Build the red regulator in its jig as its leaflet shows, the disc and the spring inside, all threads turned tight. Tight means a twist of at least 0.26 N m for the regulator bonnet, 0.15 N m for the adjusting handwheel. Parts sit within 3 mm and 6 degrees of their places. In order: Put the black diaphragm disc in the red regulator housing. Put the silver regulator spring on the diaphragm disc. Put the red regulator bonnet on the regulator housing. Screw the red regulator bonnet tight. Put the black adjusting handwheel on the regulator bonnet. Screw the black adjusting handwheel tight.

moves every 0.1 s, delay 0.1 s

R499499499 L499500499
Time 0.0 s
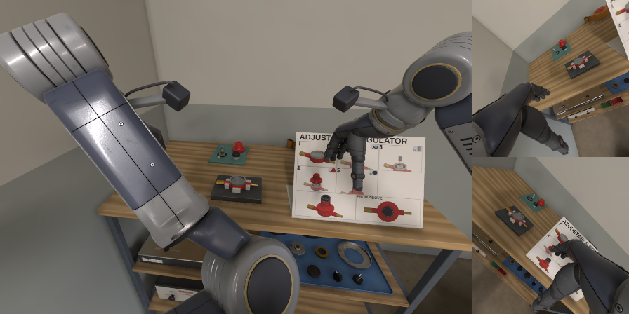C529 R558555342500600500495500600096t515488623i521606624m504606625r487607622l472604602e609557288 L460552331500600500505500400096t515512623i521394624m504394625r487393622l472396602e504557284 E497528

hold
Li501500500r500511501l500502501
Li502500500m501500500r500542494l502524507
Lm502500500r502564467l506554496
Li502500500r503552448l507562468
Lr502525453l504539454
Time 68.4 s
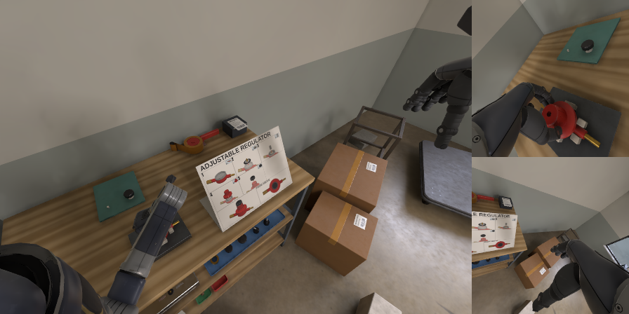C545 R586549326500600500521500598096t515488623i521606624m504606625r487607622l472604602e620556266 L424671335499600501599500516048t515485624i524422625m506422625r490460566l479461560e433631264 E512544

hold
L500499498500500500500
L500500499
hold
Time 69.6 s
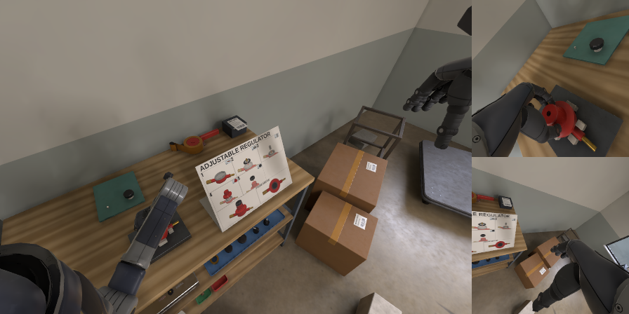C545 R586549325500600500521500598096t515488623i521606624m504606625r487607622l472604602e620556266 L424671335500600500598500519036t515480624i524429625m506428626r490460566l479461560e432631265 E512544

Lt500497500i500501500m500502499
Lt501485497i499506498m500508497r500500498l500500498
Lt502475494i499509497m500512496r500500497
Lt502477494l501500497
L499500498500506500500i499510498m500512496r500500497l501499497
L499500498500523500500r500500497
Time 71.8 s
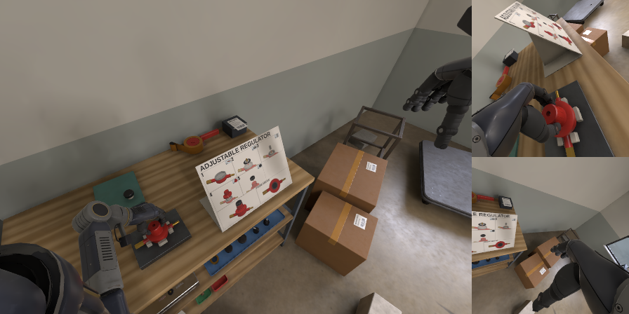C545 R586549326500600500521500598096t515488623i521606624m504606625r487607622l472604602e620556266 L425671335500600501420500440033t515478624i523431625m505429625r490457556l478458551e432632257 E512544

L498500498499553500500
L498501498499553500500
L498501498500553500500t500473492i499513497m500515495
L499501499500553500500t501470490i499515496m500516494
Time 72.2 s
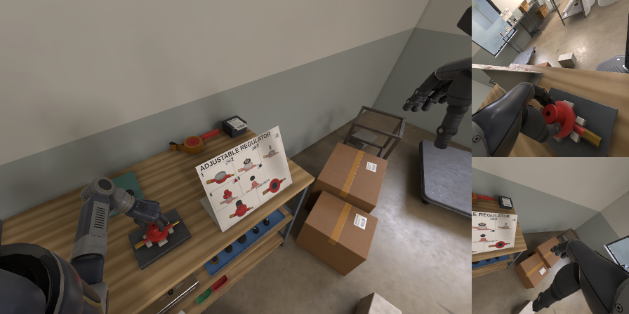C545 R586549326500600500521500598096t515488623i521606624m504606625r487607622l472604602e620556266 L425671335500600500402500518033t515478624i523431625m505429625r490457556l478458551e416623272 E512544

L499500499500547500500e486477533
L499500499500527500500
Lt500474492i498512496m500514495
L499500498500501501500t499479494i498510497m501512496
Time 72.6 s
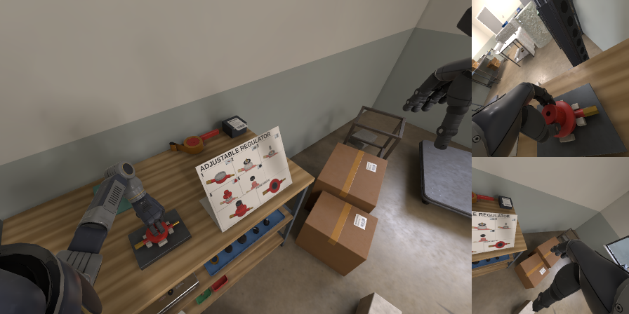C545 R586549325500600500521500598096t515488623i521606624m504606625r487607622l472604602e620556265 L425671334500600500425500567033t515478624i524431625m506429625r490457556l478458551e413617281 E512544

Lt500476493i498511497m500513495
L499500499500500500500t500481496i499509498m500510497
Lt501494499i500502499m500503499
Lt501501500i500499500m500499500
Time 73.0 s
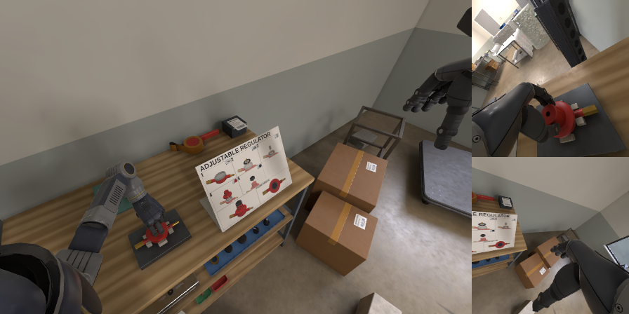C545 R586549325500600500521500598096t515488623i521606624m504606625r487607622l472604602e620556266 L424671335500600500426500567034t514479624i523431625m506429625r490457556l478458551e412617281 E512544

Lt501502500i500498500m500498500
Lt501503500i500497500m500497500
Lt501504500i500496500m500496500r500500501
Lt500505500i500493500m500494500r500502503l500501504
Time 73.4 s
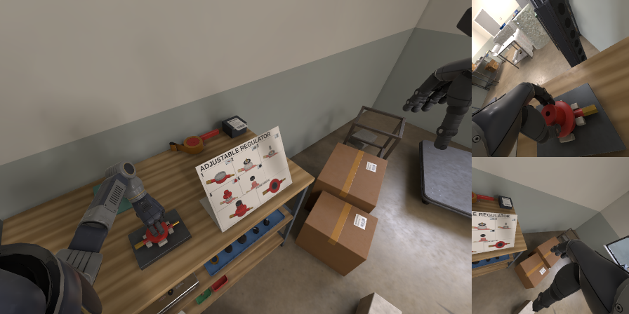C545 R586549325500600500521500598096t515488623i521606624m504606625r487607622l472604602e620556266 L424672335500600500425500567039t515481624i524428625m506426626r490457556l478458551e413617281 E512544

Lt500503500i500495500m500496500r500502506l500501503
Lr500501504l501502506
Lr500500502l501501504
L500499499500495500500r500500502l500500503
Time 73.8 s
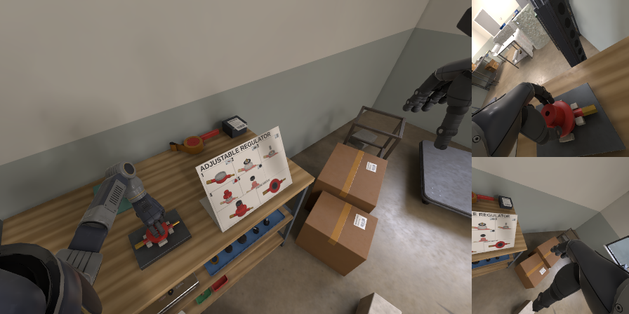C545 R586549325500600500521500598096t515488623i521606624m504606625r487607622l472604602e620556266 L424672335500600500425500567048t515485624i524422625m506421626r490459561l478460556e413617281 E512544

L501500499500476500500l500500502
L501500498500456500500r500500502
L500499498500449500500r500500502
L500499498501448500500r500500502l501500501
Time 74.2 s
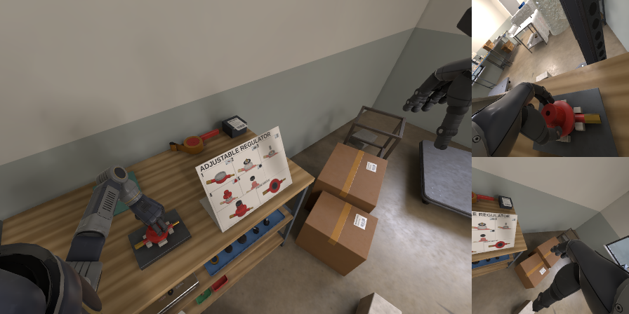C545 R586549325500600500521500598096t515488623i521606624m504606625r487607622l472604602e620556265 L425672334500600499404500526048t515485624i524422625m506421626r490459563l478461559e417624270 E512544

L501500499500447500500r500500502
L502499500500448500500
L501499500500448501500
L501500500500448501500
